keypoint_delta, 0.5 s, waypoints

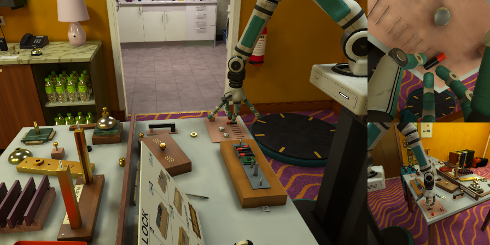R 225 609 1213, 0 100 0, 1 0 100, 22, tips 0 -19 146, 113 -37 129, 11 16 146, -11 15 147, -113 -37 129. Base. Camera 662, 0 47 88, 100 1 0

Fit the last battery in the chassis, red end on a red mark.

R498527521501501494499501503i500500500m500500500r499500500l500500500 B500500500
